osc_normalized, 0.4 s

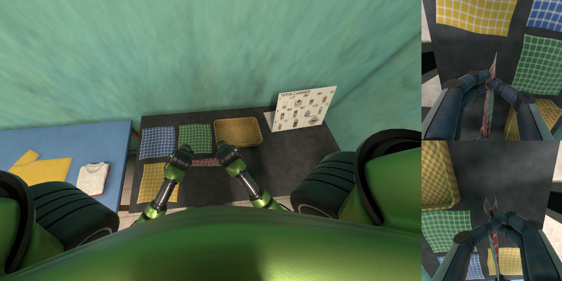R 349 -90 189, 0 -1 -100, -100 0 0, 0, tips 0 8 140, 12 12 144, -12 10 145. L 349 100 187, 0 -1 -100, 100 0 0, 0, tips 0 2 143, 12 -11 145, -12 -10 145. Base. Camera 91 4 962, 43 -5 -90, -11 -99 1

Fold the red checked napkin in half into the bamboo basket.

[0.003, -0.020, -0.003, 0.004, 0.001, 0.000, 1.00, 0.000, 0.000, 0.000, 0.000, 0.000, 0.000, 0.000, 0.000, 0.000, 0.003, -0.020, 0.001, 0.004, 0.001, 0.000, 1.00, 0.000, 0.000, 0.000, 0.000, 0.000, 0.000, 0.000, 0.000, 0.000, 0.033, -0.541, 0.000]
